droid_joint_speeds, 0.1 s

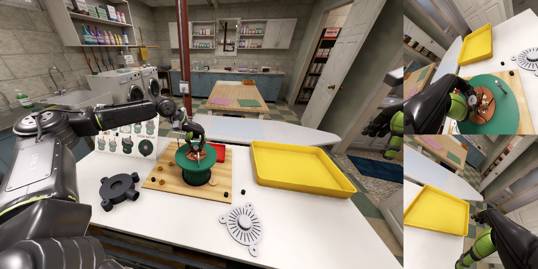R joints 119 44 -93 84 -96 81 -138, 577 -238 1210, -1 0 -100, 100 -4 -1, 96, tips 15 -12 123, 21 106 124, 4 106 125, -13 107 122, -28 104 102. L joints 115 66 -111 101 106 -54 -11, 501 284 1054, -1 1 -100, -75 66 1, 16, tips 13 -32 124, 24 -63 125, 5 -62 124, -10 -40 58, -21 -40 52. Torso joints 434. Base. Camera 101 43 1423, 74 39 -55, 47 -88 0

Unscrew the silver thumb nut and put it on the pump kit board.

[0.00, 0.00, 0.00, 0.00, 0.00, 0.00, 0.00, 0.00, 0.000, 0.000, 0.000, 0.000, 0.000, 0.000, 0.000, 0.000, 0.000, 0.000, 0.000, 0.000, 0.000, 0.000, 0.000, 0.21, -0.05, -0.18, 0.54, -1.37, -0.19, 2.51, 0.99, 0.000, 0.000, 0.000, 0.000, 0.000, 0.000, 0.000, 0.000, 0.000, 0.000, 0.000, 0.000, 0.000, 0.000, 0.000, 0.000, 0.000, 0.000, 0.00]
